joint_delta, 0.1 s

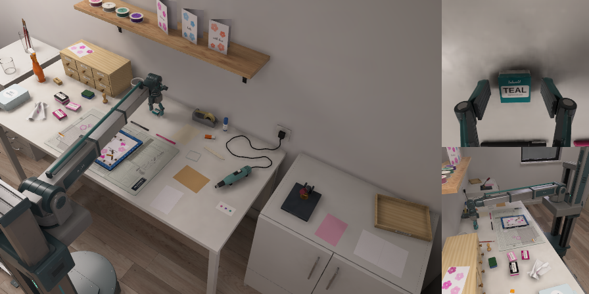R joints -9 89 215 216 0 -89 8, 930 136 779, 0 0 -100, 1 -100 0, 68. Torso joints 528. Base. Camera -398 -1046 2303, 61 33 -72, 53 -85 6

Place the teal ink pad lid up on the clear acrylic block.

R500500500500500500500460
